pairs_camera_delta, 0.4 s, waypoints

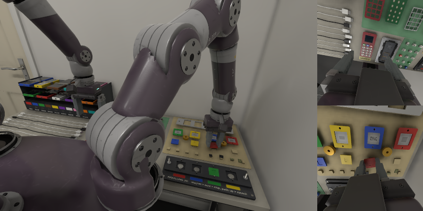R 225 155 619, -1 90 44, 100 2 -3, 32. L -271 31 605, -1 90 43, 98 10 -19, 94. Base. Camera 438, 1 -90 -44

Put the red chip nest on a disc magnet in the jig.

R: position x=-55 y=-10 z=-48 rotation rx=+0.1 ry=+4.2 rz=+1.9 grip=-4 | L: position x=+0 y=+0 z=+0 rotation rx=+0.1 ry=+0.0 rz=+0.0 | base forward=+0 left=+0 turn_left=+0.0
